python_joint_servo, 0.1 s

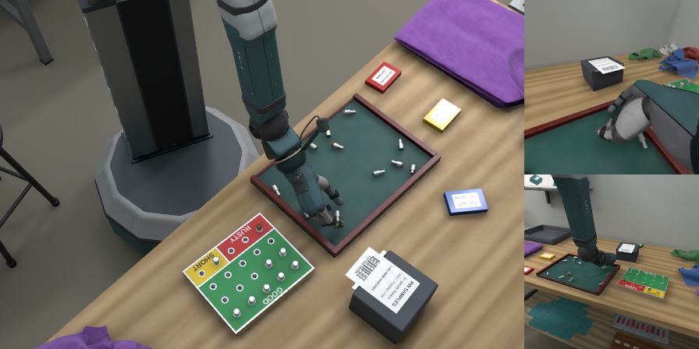R joints -16 83 84 -40 55, 658 214 36, 26 59 -76, 91 -41 0, 20, tips 15 22 124, 15 72 125, 6 43 73. Torso joints 840. Camera 1164 -145 1133, -50 19 -84, 38 93 -1
arm.servo_j([-0.286, 1.457, 1.470, -0.699, 0.951])
arm.gripper.move(0.020)
arm.move_thumb(0.015, 0.022, 0.124)
arm.move_index(0.015, 0.072, 0.125)
arm.move_middle(0.006, 0.043, 0.073)
torso.move(0.840)

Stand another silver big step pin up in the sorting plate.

arm.servo_j([-0.286, 1.457, 1.468, -0.698, 0.951])
arm.gripper.move(0.022)
arm.move_thumb(0.015, 0.021, 0.124)
arm.move_middle(0.006, 0.043, 0.074)
